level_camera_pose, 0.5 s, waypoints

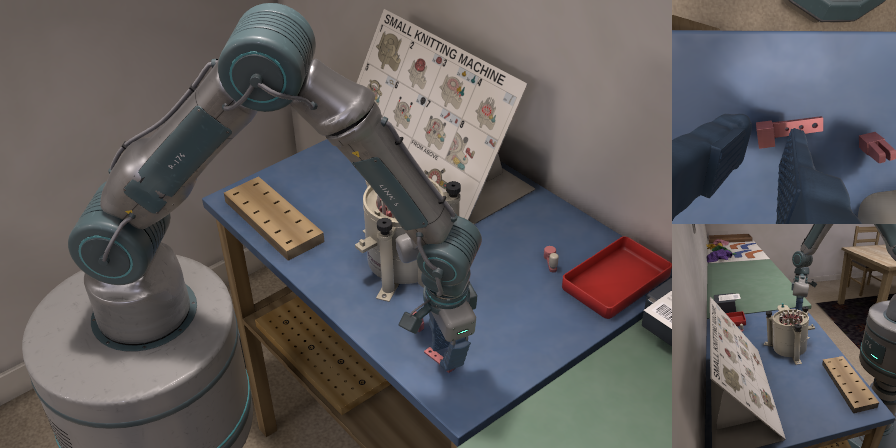R 87 1109 1031, -2 98 19, -32 -18 93, 25. Base. Camera 1160, -5 63 77, 100 8 0
R522777508498598519468482593025 B500500500

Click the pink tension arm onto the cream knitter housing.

R524777511505600502554495584025
